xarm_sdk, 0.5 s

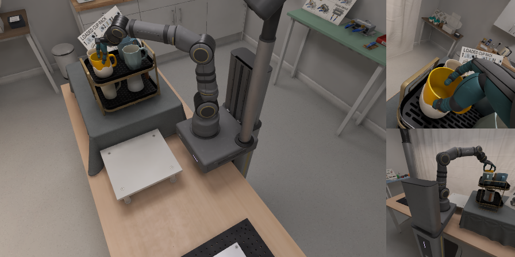R 395 -324 519, 35 -5 -93, 10 -99 9, 52, tips 15 9 105, 17 53 104, 4 94 103. Base. Camera 496 692 1095, -32 -59 -74, -88 48 -1
arm.set_servo_cartesian([395.2, -324.5, 519.0, 174.7, -20.2, 7.5])
arm.set_gripper_position(547)
arm.move_thumb(14.9, 8.9, 104.9)
arm.move_index(16.8, 53.0, 104.5)
arm.move_middle(3.6, 93.8, 103.3)
base.move(0.0, 0.0, 0.0)

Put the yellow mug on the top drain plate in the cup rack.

arm.set_servo_cartesian([396.5, -324.3, 515.6, 174.9, -20.1, 7.4])
arm.set_gripper_position(811)
arm.move_thumb(13.5, -6.1, 103.9)
arm.move_index(16.8, 74.7, 105.5)
arm.move_middle(3.8, 105.8, 94.3)
